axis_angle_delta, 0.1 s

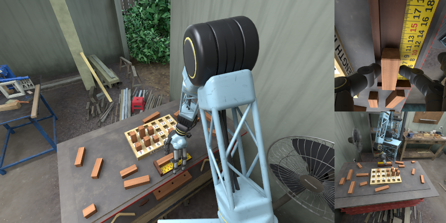R 510 178 63, -19 31 -93, -86 -50 1, 30, tips 0 -28 175, 30 95 177, 0 25 177, -30 95 176. Base. Camera 25 202 822, 76 -1 -65, -2 -100 0

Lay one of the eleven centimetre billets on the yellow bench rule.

position: 0.3 -0.5 -0.1; rotation: 0.86 0.52 0.00 4.7; gripper: 3.5; thumb: 0.0 -0.3 0.0; index: 0.0 0.0 0.0; middle: 0.0 0.2 0.0; ring: 0.0 0.0 0.0
base: 0.0 0.0 0.0
